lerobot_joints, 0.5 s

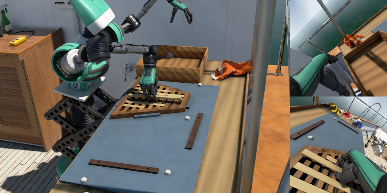R joints 137 29 -120 112 97 -100 166, 478 -150 912, 16 5 -99, -1 -100 -6, 0, tips 14 32 124, 21 61 125, 6 34 76, -13 63 122, -19 33 63. L joints 57 83 0 99 84 -98 9, 462 473 1101, 0 0 -100, -100 0 0, 96, tips 15 12 123, 21 -106 124, 4 -106 125, -12 -107 122, -28 -104 102. Torso joints 164. Base. Camera 923 -1483 1677, -31 82 -48, 95 32 -6
{"right_j1.pos": 137.3, "right_j2.pos": 29.3, "right_j3.pos": -119.9, "right_j4.pos": 112.2, "right_j5.pos": 96.8, "right_j6.pos": -99.9, "right_j7.pos": 166.1, "right_grip.pos": 0, "right_thumb_x.pos": 13.8, "right_thumb_y.pos": 32.2, "right_thumb_z.pos": 124.2, "right_index_x.pos": 21.5, "right_index_y.pos": 60.7, "right_index_z.pos": 124.6, "right_middle_x.pos": 5.6, "right_middle_y.pos": 34.5, "right_middle_z.pos": 75.9, "right_ring_x.pos": -12.8, "right_ring_y.pos": 62.8, "right_ring_z.pos": 122.1, "right_little_x.pos": -18.7, "right_little_y.pos": 33.4, "right_little_z.pos": 62.5, "left_j1.pos": 57.5, "left_j2.pos": 82.7, "left_j3.pos": -0.3, "left_j4.pos": 99.1, "left_j5.pos": 83.9, "left_j6.pos": -98.1, "left_j7.pos": 9.2, "left_grip.pos": 100, "left_thumb_x.pos": 15.1, "left_thumb_y.pos": 12.0, "left_thumb_z.pos": 123.1, "left_index_x.pos": 21.1, "left_index_y.pos": -105.7, "left_index_z.pos": 124.2, "left_middle_x.pos": 4.0, "left_middle_y.pos": -106.2, "left_middle_z.pos": 125.3, "left_ring_x.pos": -12.5, "left_ring_y.pos": -106.9, "left_ring_z.pos": 121.5, "left_little_x.pos": -28.1, "left_little_y.pos": -104.4, "left_little_z.pos": 102.2, "t1.pos": 163.9, "forward.pos": 0.0, "left.pos": 0.0, "turn_left.pos": 0.0}

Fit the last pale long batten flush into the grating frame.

{"right_j1.pos": 136.6, "right_j2.pos": 29.1, "right_j3.pos": -120.2, "right_j4.pos": 112.3, "right_j5.pos": 96.3, "right_j6.pos": -99.4, "right_j7.pos": 166.6, "right_grip.pos": 0, "right_thumb_x.pos": 13.9, "right_thumb_y.pos": 39.7, "right_thumb_z.pos": 122.0, "right_index_x.pos": 21.0, "right_index_y.pos": 54.8, "right_index_z.pos": 122.6, "right_middle_x.pos": 5.6, "right_middle_y.pos": 34.1, "right_middle_z.pos": 76.5, "right_ring_x.pos": -12.7, "right_ring_y.pos": 61.9, "right_ring_z.pos": 121.7, "right_little_x.pos": -18.5, "right_little_y.pos": 33.2, "right_little_z.pos": 62.9, "left_j1.pos": 57.4, "left_j2.pos": 82.7, "left_j3.pos": -0.3, "left_j4.pos": 99.1, "left_j5.pos": 84.0, "left_j6.pos": -98.1, "left_j7.pos": 9.2, "left_grip.pos": 100, "left_thumb_x.pos": 15.1, "left_thumb_y.pos": 12.0, "left_thumb_z.pos": 123.1, "left_index_x.pos": 21.1, "left_index_y.pos": -105.7, "left_index_z.pos": 124.2, "left_middle_x.pos": 4.0, "left_middle_y.pos": -106.2, "left_middle_z.pos": 125.3, "left_ring_x.pos": -12.5, "left_ring_y.pos": -106.9, "left_ring_z.pos": 121.5, "left_little_x.pos": -28.1, "left_little_y.pos": -104.4, "left_little_z.pos": 102.2, "t1.pos": 163.9, "forward.pos": 0.0, "left.pos": 0.0, "turn_left.pos": 0.0}
